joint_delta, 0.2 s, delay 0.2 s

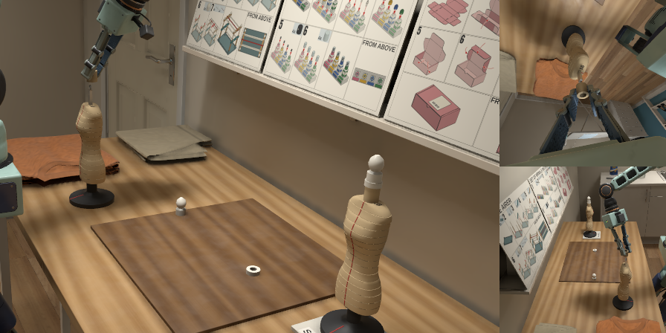R joints -27 10 -10 108 30 77 56, 342 235 339, -32 39 -86, -77 -64 0, 24. Torso joints 394. Base. Camera -115 -1189 634, 51 79 -33, 85 -52 7

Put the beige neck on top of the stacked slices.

R497499503506504493502495 B500500500
